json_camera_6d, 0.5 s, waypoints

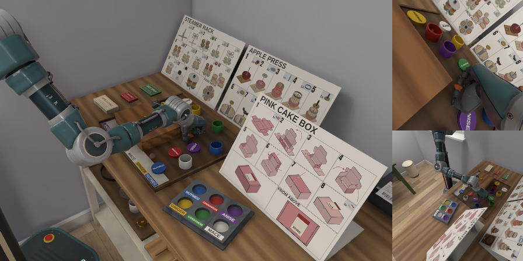R -19 30 1304, 0 80 60, 52 -51 69, 6, tips 17 31 106, 18 61 107, 6 44 72, -10 40 64, -21 39 57. Base. Camera 812, 1 -80 -60
{"arm": {"position": [-0.019, 0.030, 1.304], "rotation": [-0.854, -0.312, 0.415, 0.519, -0.509, 0.686], "gripper": 0.006, "thumb": [0.017, 0.031, 0.106], "index": [0.018, 0.061, 0.107], "middle": [0.006, 0.044, 0.072], "ring": [-0.010, 0.040, 0.064], "little": [-0.021, 0.039, 0.057]}, "base": [0.000, 0.000, 0.000]}

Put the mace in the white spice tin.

{"arm": {"position": [-0.023, 0.024, 1.245], "rotation": [-0.827, -0.338, 0.448, 0.561, -0.490, 0.667], "gripper": 0.002, "thumb": [0.017, 0.033, 0.105], "index": [0.019, 0.057, 0.107], "middle": [0.006, 0.044, 0.067], "ring": [-0.010, 0.040, 0.061], "little": [-0.021, 0.040, 0.054]}, "base": [0.000, 0.000, 0.000]}
